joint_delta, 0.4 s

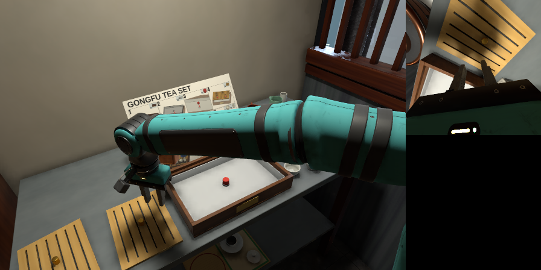R joints -34 4 104 0 73 77, 575 351 884, 0 -1 -100, 67 74 0, 34. Camera 75 397 1425, 76 -32 -57, -42 -90 -6

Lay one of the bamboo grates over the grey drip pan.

R462532491506474483500
